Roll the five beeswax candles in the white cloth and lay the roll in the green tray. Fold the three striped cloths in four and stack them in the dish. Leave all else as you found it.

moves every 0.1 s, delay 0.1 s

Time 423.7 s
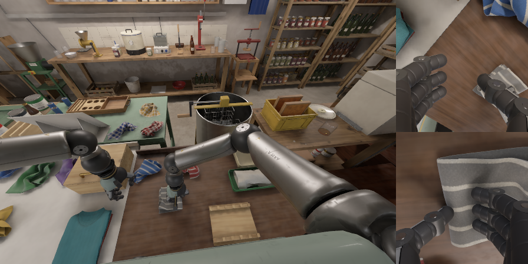C547 R473687310494600499401494486020t500482643i523519645m500519645r477519645e542581321 L419651308500600499568500573038t500528645i523473647m500473647r477473647e367546269

R500502499t500505499i500496500m500496500r500496500
Rt500505499i500496500m500496500r500496500
R500503499
Rt500505499i500497500m500496500r500497500
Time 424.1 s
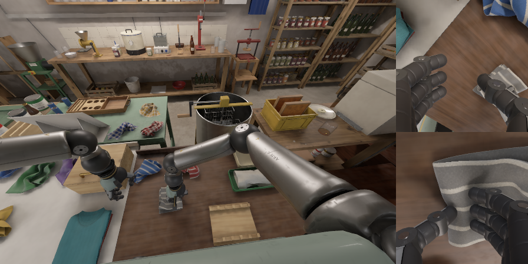C547 R472687310494600499401494486013t500486642i523516645m500516646r477515645e541581321 L419651308500600500568500573038t500528645i523473647m500473647r477473647e367546269

Ri500497500m500496500r500497500
R502502499
Rt500503499
Rt500501500i500499500r500499500
Rt500499501i500500501m500499500r500500501
Rt500498501i500501501r500501501
Rt500501500i500499500m500498500r500499500
Rt500506498i500497499m500495499r500497499
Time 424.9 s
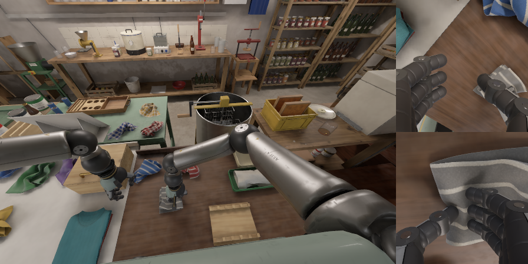C547 R472687310494600499401494486010t500487643i523513646m500514646r477513646e541581321 L419651308500600499568500573038t500528645i523473647m500473647r477473647e367546269

Rt500508497i500496499m500494499r500496499
R502502499t500508497i500496499r500496499
Rt500507497r500496499
Rt500506498i500497500m500496499
Rt500506498i500497499
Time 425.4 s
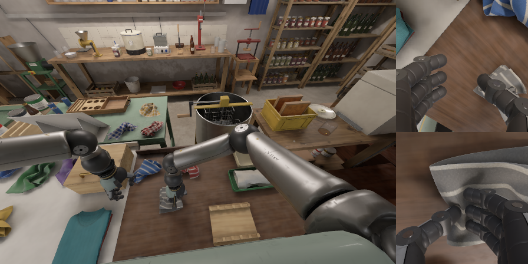C547 R472687310494600499401494486003t500491641i523511645m500511645r477509645e541581321 L419651308500600499568500573038t500528645i523473647m500473647r477473647e367546269

Rm500495499r500498500
Rr500498500
Ri500497500r500498500
hold
R501498499
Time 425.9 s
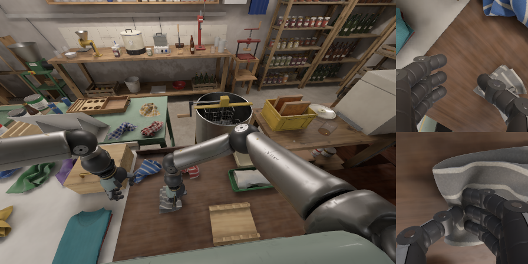C547 R472687310494600499401494486001t500492641i523510645m500511646r477508645e541581321 L419651308500600499568500573038t500528645i523473647m500473647r477473647e367546269

R501497499t500505498i500497499m500495498r500498499
R501495499500500499500i500497499m500495498
R501490499500501498500
R500486499501501498500t500505499r500499500
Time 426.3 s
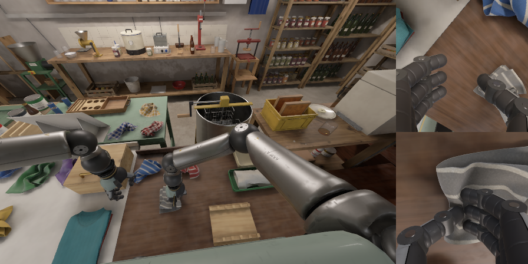C547 R472686310496600499401495487000t500494641i523507644m500510646r477506644e540580321 L419651308500600499568500573038t500528645i523473647m500473647r477473647e367546269

R499483499501500498500
R500482499500500497500m500494498r500499500
R501483500500501498500t500505498i500498500r500498500
R502483500500501499500m500493498
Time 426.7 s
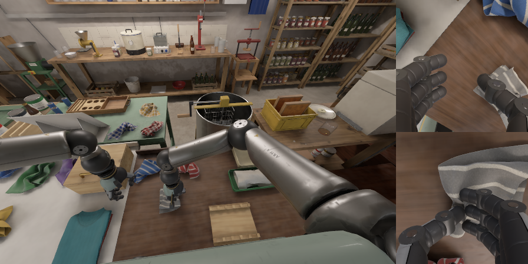C547 R472679310499600500401499487000t500495642i523506644m500511646r477506644e539576322 L419651308500600499568500573038t500528645i523473647m500473647r477473647e367546269

R504482501500500499500e499485504
R505482501t500505498m500492498e498478505
R505483501i500498499r500499500e501479505
R506483501e503485504
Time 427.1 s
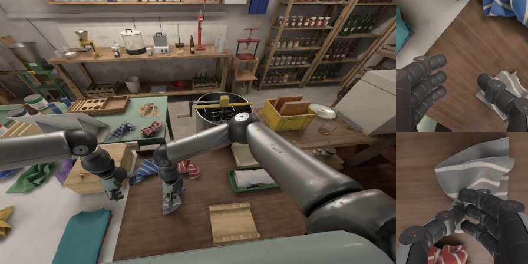C547 R473671311500600500401500488000t500494642i523506645m500511646r477504644e539568324 L419651308500600499568500573038t500528645i523473647m500473647r477473647e367546269

R506483501t500506497
R506483502m500492497r500499500e504486503
R506484503i500498500e502481503
R507484502e503480503
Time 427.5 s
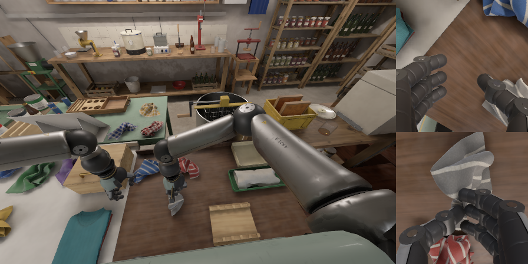C547 R475664312500600500401500488000t500494642i523505644m500511647r477503644e541562326 L419651308500600499568500573038t500528645i523473647m500473647r477473647e367546269

R509485503e507484503
R511486504t500507497
R512488504i500498499
R513488505
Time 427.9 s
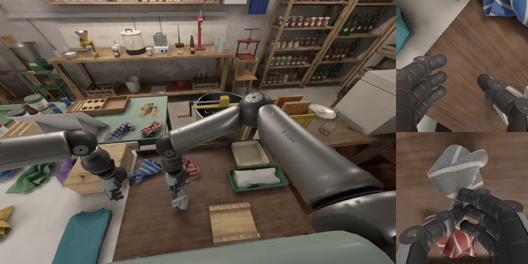C547 R479658314500600500401500487000t500494642i523505645m500511647r477503644e546556327 L419651308500600499568500573038t500528645i523473647m500473647r477473647e367546269

R513489505
R513489505m500491497
R513489505
R513489505r500499500
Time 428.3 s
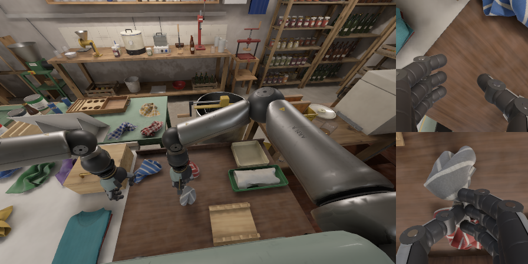C547 R484653316500600500401500487000t500494642i523504645m500511647r477503644e552552328 L419651308500600499568500573038t500528645i523473647m500473647r477473647e367546268

R511491504e509487501
R509493503e505486500
R507494502e504488500
R505496500t500507497e500492499
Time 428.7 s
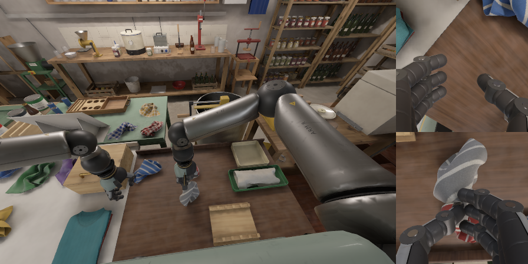C547 R489649318500600500401500487000t500494642i523504644m500511647r477502644e555547328 L418651308500600499568500573038t500528645i523473647m500473647r477473647e367546268

R502497500500501500500
hold
Ri500498500
hold
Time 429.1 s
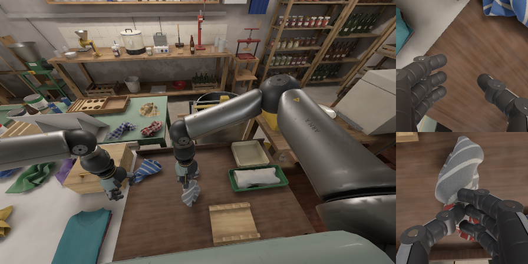C547 R489648319500600500401500488000t500495643i523504644m500511647r477502644e555545328 L419650308500600499568500573038t500528645i523473647m500473647r477473647e367546268

Rt500507497
Ri500498499m500490497
Rr500499500
Rt500508496
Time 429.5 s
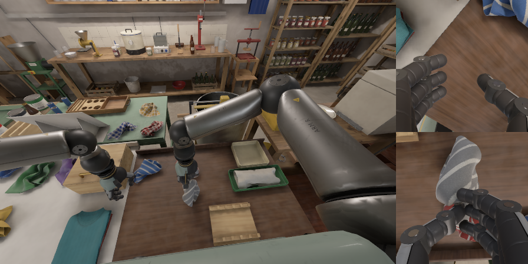C547 R489648319500600500401500488000t500495643i523503645m500511647r477502644e555545328 L418650308500600499568500573038t500528645i523473647m500473647r477473647e367546268

hold
hold
hold
hold
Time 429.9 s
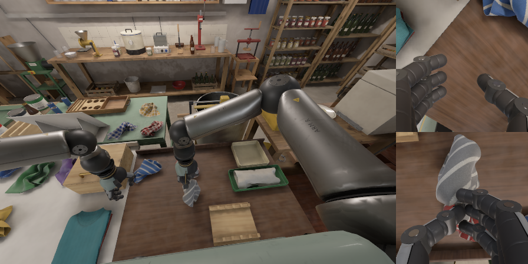C547 R489648319500600500401500488000t500495643i523503644m500511648r477501644e555545328 L418650308500600499568500573038t500528645i523473647m500473647r477473647e367546268

hold
hold
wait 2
R502497499 L503499499500499498500t500503500i500497500m500497500r500497500
R502495498 L505498499499497495500t500506500i500494500m500494500r500494500
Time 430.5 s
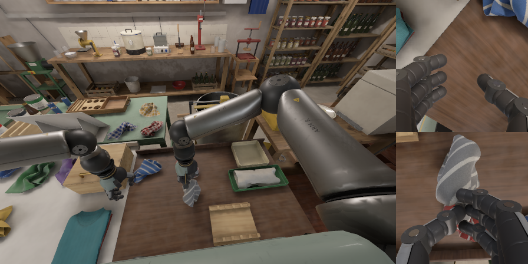C547 R489648319500600500401500488000t500495643i523503644m500511648r477501644e555545328 L419650308500600499568500573038t500528645i523473647m500473647r477473647e366546268

R502492497 L507497499498495493500
R503490497 L508497499497494490500
R503487496 L510498498496493488500
R503486496 L511498498495492487500
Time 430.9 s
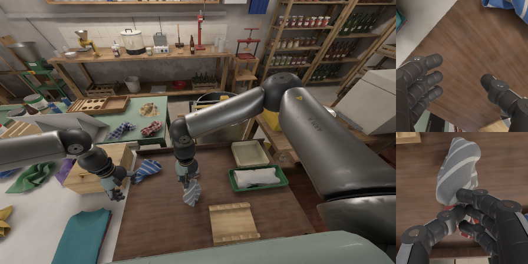C547 R490645318500600500401500488000t500495643i523503644m500511648r477501644e556543328 L422650308514599496562494578048t500534645i523467647m500468647r477468647e364548263

R503486496e500482498 L512497498495491486500
R504486496e499477497 L512497498495491485500
R503485496e500481497 L512497498495491485500
R503485495 L512497498495491486500
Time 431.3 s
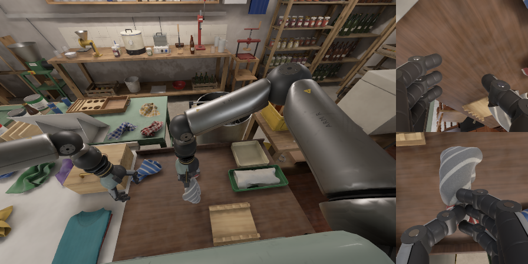C547 R491639316500600500401500488000t500495642i523503644m500511648r477501644e557535327 L427649307535593492549489586049t500534645i523467647m500467647r477467647e362551258

R503486496 L512497498496491486500
R504486496 L513497498496491486500
R504485496 L512497498495491486500
R504486496 L512498498495491486500
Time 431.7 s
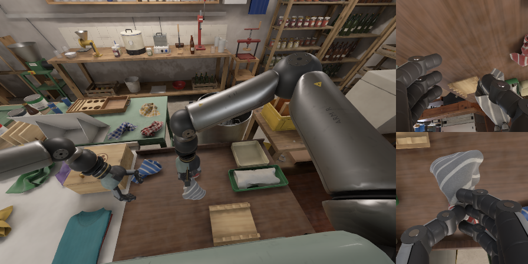C547 R492633315500600500401500488000t500496642i523503644m500511648r477501644e559531326 L433648307555583492534486593049t500534645i523467647m500467647r477467647e360554253

R503486496m500489496 L512498497495491485500
R503485496 L512498497496491485500
R503485495e503484496 L512497498496491486500
R504486495e500477493 L512497498495491486500
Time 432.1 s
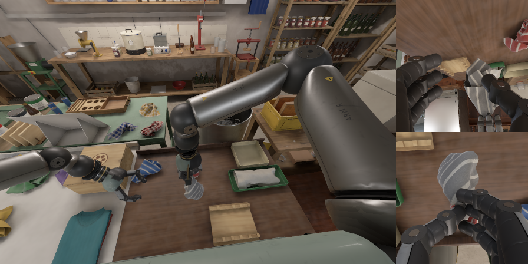C547 R493627314500600500401500488000t500496642i523502644m500511648r477501644e560526325 L438647306573568496518487597049t500534645i523467647m500467647r477467647e359557248

R504486496e502481494 L513498497495491486500
R503486496e504489496 L513498497496491486500
R503486496e505492497 L513498498496491485500
R504486496e505492497 L512498498495491486500
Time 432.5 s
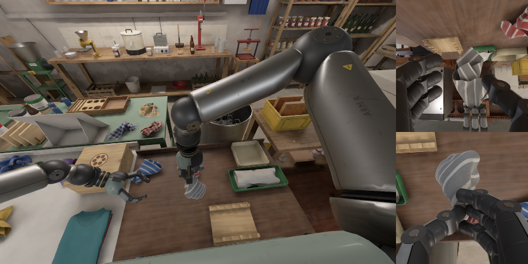C547 R494621312500600500401500488000t500496642i523502644m500511648r477501644e562520323 L443646306586551502502492600049t500534645i523467647m500467647r477467647e359561245

R503487496 L511498497496492487500
R503489496 L510498497497493489500
R502491497 L508498498497495492500
R502493498 L506499498498496494500
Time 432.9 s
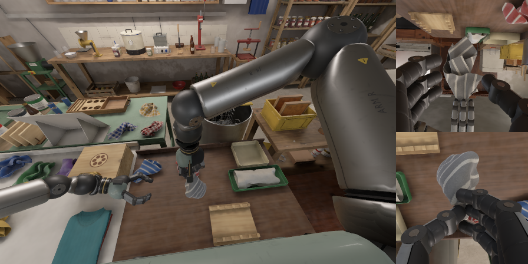C547 R495616311500600500401500488000t500496642i523502644m500511648r477501644e563517321 L447645305593534509491498600049t500534645i523467647m500467647r477467647e359564243

hold
hold
hold
hold
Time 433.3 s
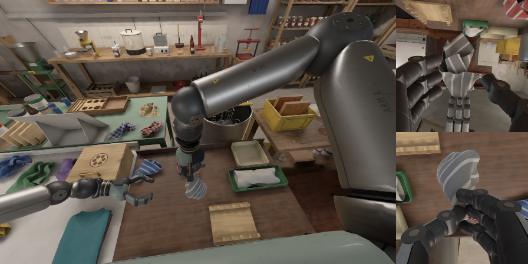C547 R495615311500600500401501488000t500496642i523502644m500511648r477501644e563516321 L448645305594531511488500599049t500534645i523467647m500467647r477467647e359565243

hold
hold
hold
hold
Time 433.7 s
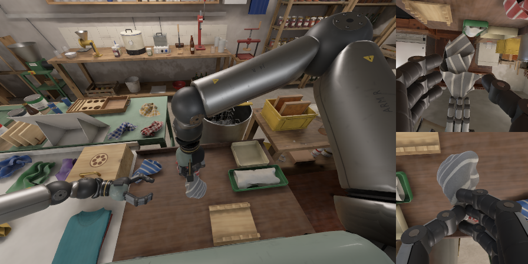C547 R495615311501600500401501488000t500496642i523502644m500511648r477501644e563516321 L448645305594531511488500599049t500534645i523467647m500467647r477467647e359565243

hold
hold
hold
hold
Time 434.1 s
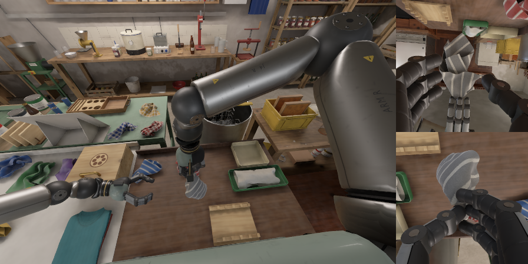C547 R495615311501600500401501488000t500496642i523502644m500511648r477501644e563516321 L448645305594531511488500599049t500534645i523467647m500467647r477467647e359565243

hold
hold
hold
hold
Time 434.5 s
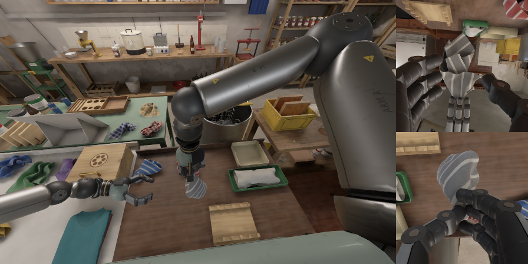C547 R495615311501600500401501488000t500496642i523502644m500511648r477501644e563516321 L448645305594531511488500599049t500534645i523467647m500467647r477467647e359565243

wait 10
R501500498500498501500
R501500499500496501500
R502499499500493500500
R502499499500491500500
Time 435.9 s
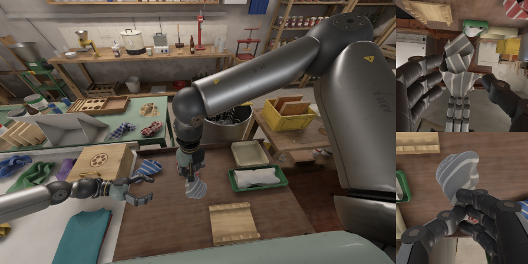C547 R495615311500600500401500484000t500496642i523502644m500511648r477501644e564516321 L448645305594531511488500599049t500534645i523467647m500467647r477467647e359565243

R501499499500489500500
R501499499500488500500
R501499499500488500500
R501499499500488500500
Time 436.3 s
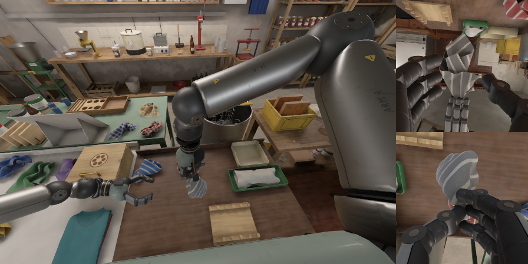C547 R495615311500600500406500467000t500496642i523502644m500511648r477501644e564516321 L448645305594531511488500599049t500534645i523467647m500467647r477467647e359565243

R501499499500487500500
R502500499500487500500i500499500e499496499
R501500499500487501500
R501499499500487501500t500507497
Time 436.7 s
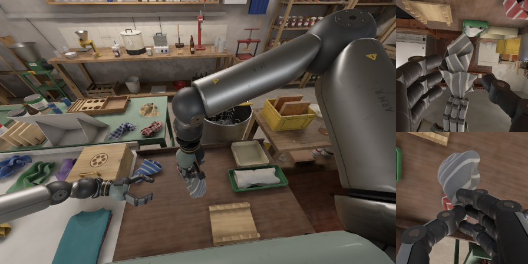C547 R495615311500600500414500449000t500496642i523502644m500511648r477501644e563515320 L448645305594531511488500599049t500534645i523467647m500467647r477467647e359565243

R502499499500487500500i500499500
R502499499500488500500
R501499499500488500500r500499500
R501499499500487500500t500507497
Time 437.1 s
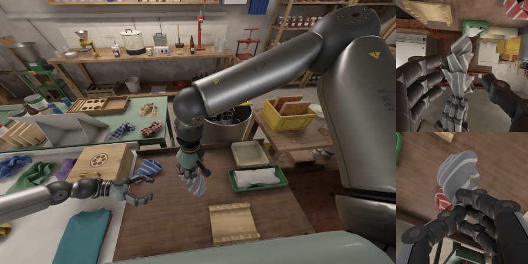C547 R495615311500600500425500433000t500496642i523502644m500511648r477501644e563514320 L448646305594531511488500599049t500534645i523467647m500467647r477467647e359565243

R501500499500487500500
R501500498500487500500i500499500
R501499499500488501500
R501499499500488501500e499497498
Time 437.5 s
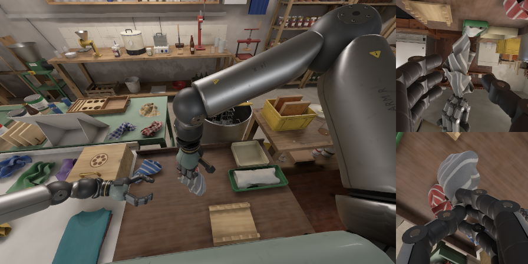C547 R495615311500600500440500420000t500496643i523502644m500511648r477500644e563514320 L448646305594531511488500599049t500534645i523467647m500467647r477467647e359565243

R502499499500487500500t500507496i500498499m500488495r500499500
R501499499500487500500
R501499499500488500500
R501499499500488500500
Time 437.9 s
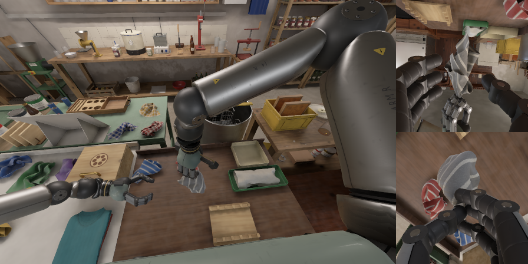C547 R495615311500600499457499410000t500497642i523500644m500511648r477500644e563512319 L448645305594531511488500599049t500534645i523467647m500467647r477467647e359565243

R501500499500487500500t500507497
R502500499500487500500
R502499499500487501500
R501499499500488501500
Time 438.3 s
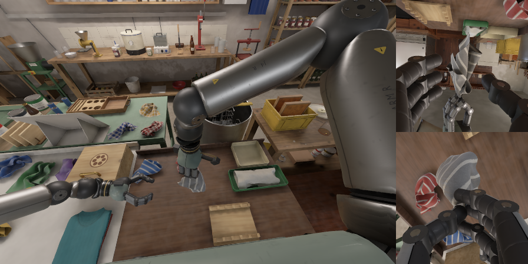C547 R495615311500600499475499403000t500497642i523500644m500511648r477499644e563512319 L448645305594531511488500599049t500534645i523467647m500467647r477467647e359565243

R501499499501489500500m500487495
R501499499501490500500
R501499498500493500500e498496498
R501499499500495500500
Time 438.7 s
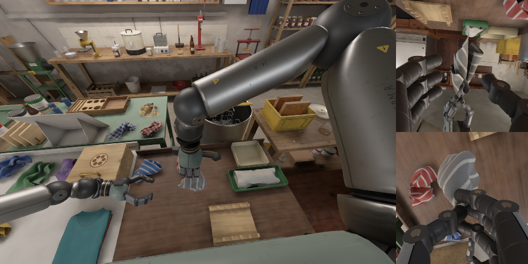C547 R495615311499600500491500400000t500497642i523500644m500511648r477499644e563511318 L448645305594531511488500599049t500534645i523467647m500467647r477467647e359565243

hold
R502500499
hold
hold
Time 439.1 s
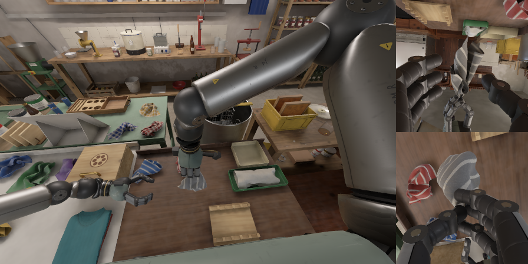C547 R495615311500600500495500400000t500497642i523500644m500511648r477499644e563510318 L448645305594531511488500599049t500534645i523467647m500467647r477467647e359565243

hold
hold
hold
hold
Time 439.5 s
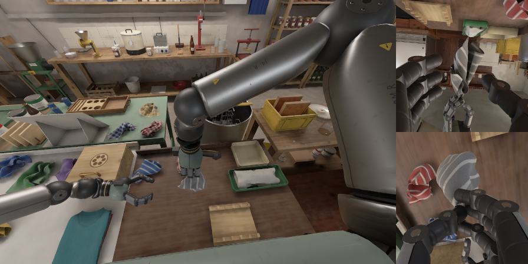C547 R495615311500600500494500400000t500497642i523500644m500511648r477499644e563510318 L448645305594531511488500599049t500534645i523467647m500467647r477467647e359565243

hold
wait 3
L503498499498499499500t500496500i500504500m500504500r500504500
L506497499496499498500t500498500i500502500m500502500r500502500
L509496499494499498500t500494499i500504499m500504499r500504499
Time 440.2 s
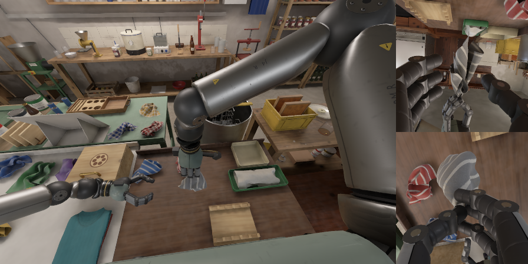C547 R495615311500600500494500400000t500497642i523500644m500511648r477499644e563510318 L449645305595530511487503599046t500533645i523469647m500469647r477469647e359566243

L511496500492498498500t500498500i500503500m500502500r500502500
L512496499489497497500t500497500
L514495498488497496500t500494499i500504500m500504500r500504500
L514494498488497496500t500499500i500501500m500501500r500501500
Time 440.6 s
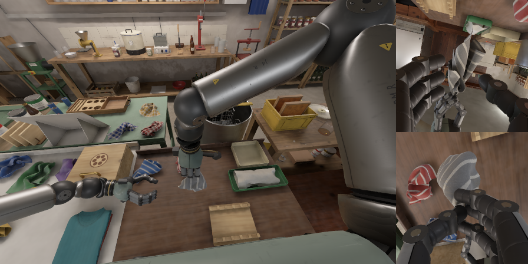C547 R495615311499600500494500400000t500497642i523500644m500511648r477499644e563510318 L454643305596527510484519597040t500529645i523472647m500471647r477471647e360567245

L514494499488497496500
L515495499487497496500
L515495499487497496500
L514495499488496496500
